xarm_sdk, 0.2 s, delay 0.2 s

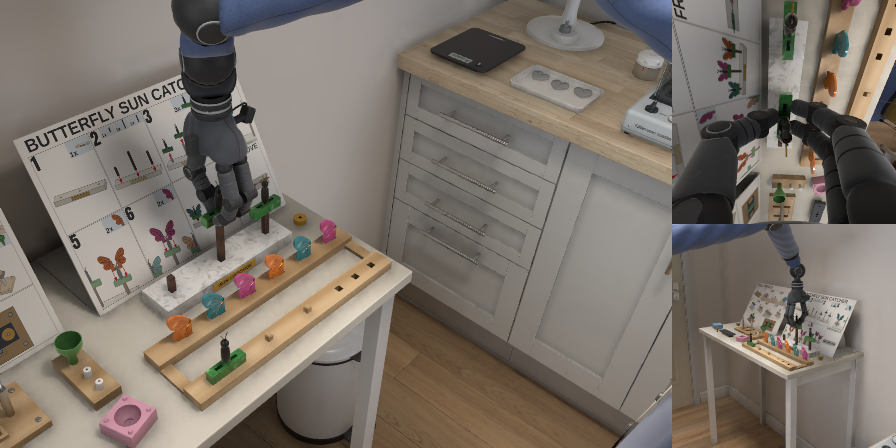R 856 151 139, -1 -1 -100, -95 -31 1, 11, tips 0 -17 176, 15 17 178, -15 16 178. Base. Camera 10 489 844, 65 -43 -63, -52 -85 6
arm.set_servo_cartesian([856.3, 151.5, 139.4, 179.5, -0.4, -71.9])
arm.set_gripper_position(62)
arm.move_thumb(0.0, -17.3, 176.1)
arm.move_index(15.2, 16.7, 177.5)
arm.move_middle(-15.2, 15.9, 177.8)
base.move(0.0, 0.0, 0.0)

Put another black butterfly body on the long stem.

arm.set_servo_cartesian([856.5, 151.2, 130.5, 179.1, 0.0, -71.4])
arm.set_gripper_position(0)
arm.move_thumb(0.0, -6.6, 171.9)
arm.move_index(15.2, 8.9, 174.7)
arm.move_middle(-15.2, 6.9, 174.7)
